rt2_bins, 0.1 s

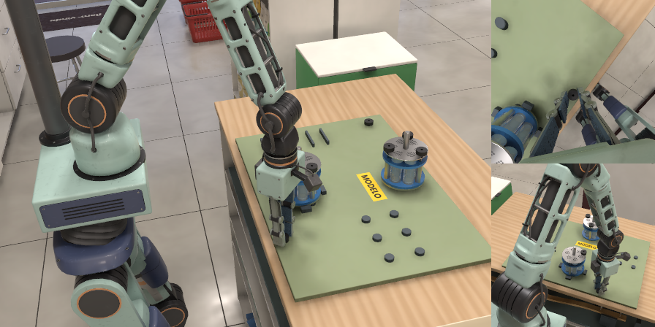R 358 -154 39, 0 0 -100, -68 -74 0, 24. Base. Camera 148 -1032 832, 13 82 -56, 98 -20 -7

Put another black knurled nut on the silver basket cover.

0 128 128 130 128 128 128 229 128 128 128
